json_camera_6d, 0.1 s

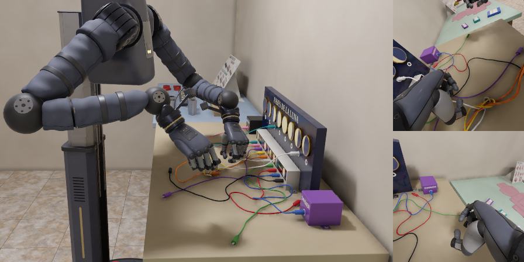R 24 100 1054, 22 83 51, 72 22 -66, 10, tips 17 29 107, 18 65 107, 7 43 74, -10 40 66, -21 39 59. L 107 106 1356, -19 96 23, -41 -28 87, 10, tips 17 -29 106, 17 -65 108, 6 -43 74, -10 -40 66, -21 -39 60. Base. Camera 558, 2 -96 -30
{"right": {"position": [0.024, 0.100, 1.054], "rotation": [0.664, -0.511, 0.546, 0.715, 0.222, -0.663], "gripper": 0.010, "thumb": [0.017, 0.029, 0.107], "index": [0.018, 0.065, 0.107], "middle": [0.007, 0.043, 0.074], "ring": [-0.010, 0.040, 0.066], "little": [-0.021, 0.039, 0.059]}, "left": {"position": [0.107, 0.106, 1.356], "rotation": [-0.893, -0.070, -0.445, -0.409, -0.284, 0.867], "gripper": 0.010, "thumb": [0.017, -0.029, 0.106], "index": [0.017, -0.065, 0.108], "middle": [0.006, -0.043, 0.074], "ring": [-0.010, -0.040, 0.066], "little": [-0.021, -0.039, 0.060]}, "base": [0.000, 0.000, 0.000]}

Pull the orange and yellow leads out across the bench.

{"right": {"position": [0.024, 0.100, 1.054], "rotation": [0.664, -0.511, 0.546, 0.715, 0.222, -0.663], "gripper": 0.010, "thumb": [0.017, 0.029, 0.107], "index": [0.018, 0.065, 0.107], "middle": [0.007, 0.043, 0.073], "ring": [-0.010, 0.040, 0.066], "little": [-0.021, 0.039, 0.058]}, "left": {"position": [0.106, 0.106, 1.356], "rotation": [-0.893, -0.070, -0.445, -0.410, -0.285, 0.867], "gripper": 0.011, "thumb": [0.017, -0.028, 0.109], "index": [0.017, -0.066, 0.111], "middle": [0.006, -0.044, 0.074], "ring": [-0.010, -0.041, 0.065], "little": [-0.021, -0.039, 0.059]}, "base": [0.000, 0.000, 0.000]}
